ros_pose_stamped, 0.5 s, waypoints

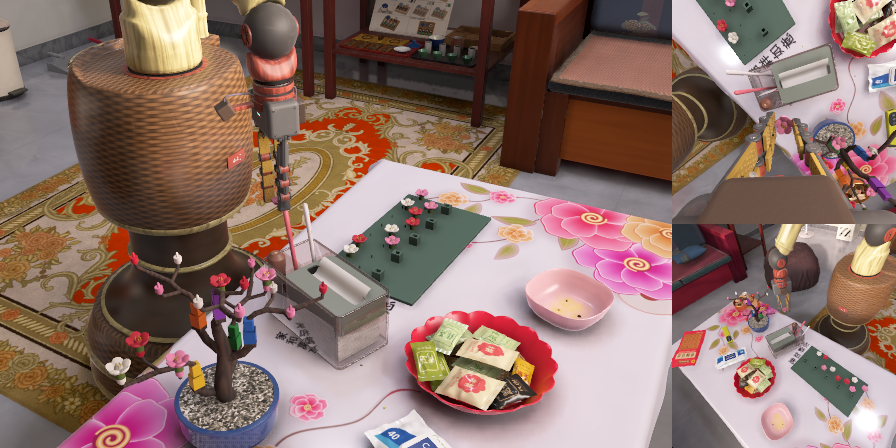R 479 -243 285, -1 1 -100, 80 -60 -1, 27. Base. Camera 1082 -1112 855, -42 75 -51, 87 49 -1
pose: {position: {x: 0.4787, y: -0.2425, z: 0.2852}, orientation: {x: -0.894, y: -0.448, z: 0.000, w: 0.007}}
gripper: {position: 0.0267}
base: {forward: 0.0000, left: 0.0000, turn_left: 0.000}

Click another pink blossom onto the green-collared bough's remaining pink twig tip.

pose: {position: {x: 0.4784, y: -0.3385, z: 0.2863}, orientation: {x: -0.894, y: -0.448, z: -0.003, w: 0.006}}
gripper: {position: 0.0236}
base: {forward: -0.0001, left: 0.0001, turn_left: 0.000}
